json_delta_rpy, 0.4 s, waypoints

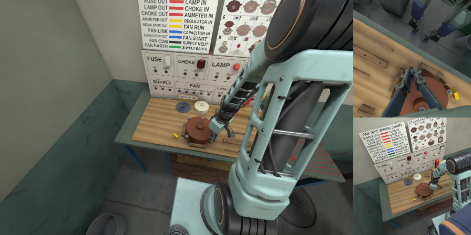R 368 5 97, -4 2 -100, -71 70 4, 9. Base. Camera -6 149 722, 61 12 -78, 19 -98 0

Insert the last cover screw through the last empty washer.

{"arm": {"position": {"x": 1.0, "y": 0.2, "z": -0.9}, "rotation": {"roll": 0.0, "pitch": -0.1, "yaw": 0.0}, "grip": 0.18}, "base": {"forward": -0.1, "left": 0.2, "turn_left": 0.0}}
